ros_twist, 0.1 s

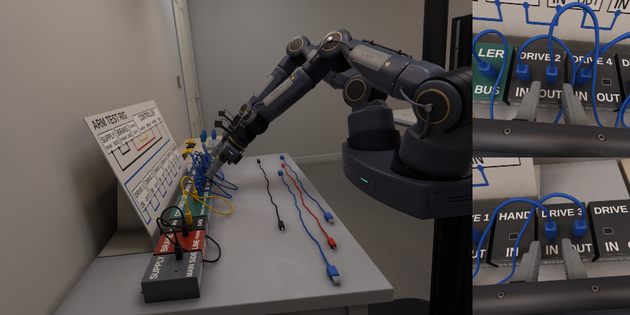R 595 -454 81, 73 -1 -68, 1 -100 2, 27. L 598 -154 83, 73 0 -68, -1 -100 -1, 27. Base. Camera 505 812 371, 0 -97 -25, -99 2 -10

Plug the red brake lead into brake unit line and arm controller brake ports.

right_twist: {linear: {x: -0.057, y: 0.009, z: 0.040}, angular: {x: -0.26, y: 0.30, z: 0.26}}
right_gripper: {position: 0.021}
left_twist: {linear: {x: -0.062, y: 0.001, z: 0.043}, angular: {x: 0.15, y: 0.15, z: -0.26}}
left_gripper: {position: 0.021}
cmd_vel: {linear: {x: 0.000, y: 0.000}, angular: {z: 0.00}}
